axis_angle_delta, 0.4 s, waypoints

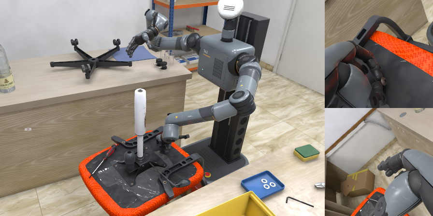R 513 -141 1109, 48 77 -42, 74 -62 -27, 96, tips 17 -13 122, 29 106 124, 6 107 125, -18 107 121. L 499 120 624, 1 1 -100, 19 98 1, 0, tips 17 -39 106, 25 -55 108, 6 -44 65, -13 -42 58. Camera 1092 1025 1584, -45 -71 -54, -86 52 3

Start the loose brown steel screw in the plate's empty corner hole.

right position: 0.0 0.0 0.0
left position: 1.7 2.9 0.6; rotation: -0.01 -0.01 1.00 25.6; thumb: 0.0 -0.1 0.0; index: 0.0 0.2 -0.1; middle: 0.0 0.0 0.0; ring: 0.0 0.0 0.0
